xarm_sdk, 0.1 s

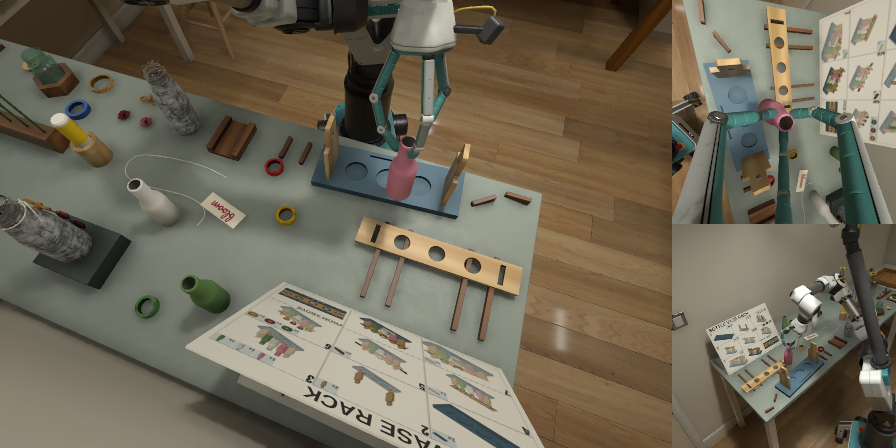R 551 -25 208, 42 -2 -91, 48 -85 24, 23, tips 0 -18 198, 14 9 197, -18 9 198. Base. Camera 877 -156 656, -41 1 -91, 7 100 -2
arm.set_servo_cartesian([551.2, -25.2, 208.5, 165.3, -20.2, 34.5])
arm.set_gripper_position(113)
arm.move_thumb(0.0, -17.7, 197.7)
arm.move_index(13.9, 8.5, 197.3)
arm.move_middle(-17.8, 9.4, 198.1)
base.move(0.0, 0.0, 0.0)

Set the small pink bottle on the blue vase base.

arm.set_servo_cartesian([523.3, 18.9, 178.2, 165.8, -19.6, 34.4])
arm.set_gripper_position(41)
arm.move_thumb(-1.0, 1.8, 190.6)
arm.move_index(-10.6, -4.9, 186.8)
arm.move_middle(13.2, -6.6, 183.6)
base.move(0.0, 0.2, 0.0)
